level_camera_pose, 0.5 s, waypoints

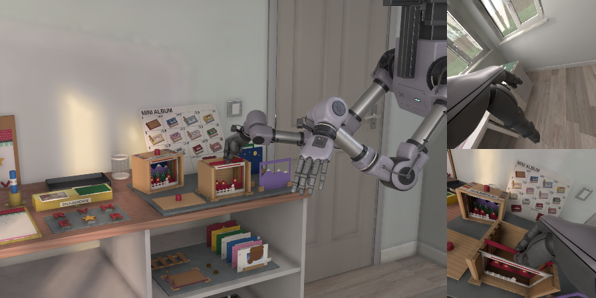R 11 594 2142, -31 95 -7, -39 -6 92, 0, tips 14 36 125, 21 49 125, 5 53 124, -12 43 55, -28 40 51. L 214 456 1399, -14 99 -5, 40 10 91, 96, tips 15 12 123, 26 -105 124, 5 -106 125, -16 -106 122, -40 -102 103. Base. Camera 747, 0 25 97, 100 0 0
R503649786469595493461494592000t500500500i500500500m500500500r500500500l500500500 L554614600486599495540510591096t500500500i500500500m500500500r500500500l500500500 B500500500

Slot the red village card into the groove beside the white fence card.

R506640803469595493461494592021t501490499i502515500m500512501r500498505l501498505
